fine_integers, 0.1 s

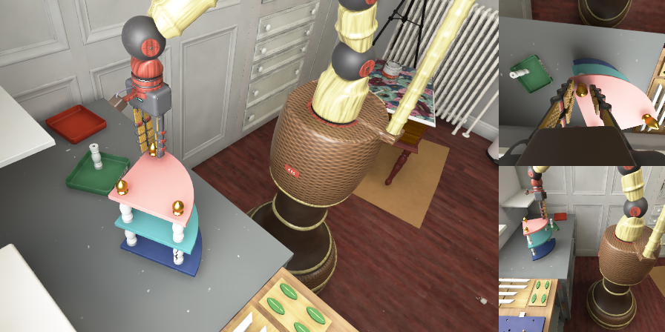R 629 -182 1032, 0 1 -100, -14 99 1, 34. Base. Camera 994 368 1628, -59 -41 -70, -67 73 14
62933,-18184,103232,2252,-31333,-154,3418,0,0,0

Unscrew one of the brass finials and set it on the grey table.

62947,-18170,103265,2246,-31329,-159,19,0,0,0
